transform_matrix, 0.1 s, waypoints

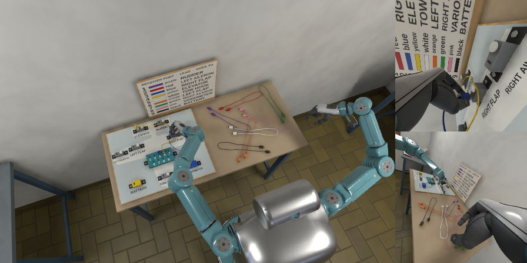R 466 -392 243, -4 31 -95, 75 63 18, 14, tips 15 26 124, 15 68 125, 7 44 74. L 721 290 62, 8 63 -77, -99 -6 -15, 2, tips 15 -35 124, 16 -59 126, 7 -45 63. Base. Camera 91 322 1356, 41 -12 -90, -32 -95 -2
right matrix: -0.655 0.754 -0.037 0.466 0.711 0.632 0.308 -0.392 0.256 0.176 -0.951 0.243; gripper: 0.014; thumb: 0.015 0.026 0.124; index: 0.015 0.068 0.125; middle: 0.007 0.044 0.074
left matrix: 0.136 -0.988 0.078 0.721 -0.771 -0.056 0.634 0.290 -0.622 -0.146 -0.769 0.062; gripper: 0.002; thumb: 0.015 -0.035 0.124; index: 0.016 -0.059 0.126; middle: 0.007 -0.045 0.063
base: 0.000 0.000 0.000

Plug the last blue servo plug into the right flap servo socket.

right matrix: -0.649 0.760 -0.035 0.467 0.718 0.628 0.301 -0.392 0.250 0.170 -0.953 0.243; gripper: 0.015; thumb: 0.015 0.026 0.125; index: 0.015 0.069 0.126
left matrix: 0.151 -0.981 0.125 0.718 -0.778 -0.040 0.627 0.289 -0.610 -0.192 -0.769 0.052; gripper: 0.000; thumb: 0.019 -0.065 0.110; index: 0.023 -0.026 0.109
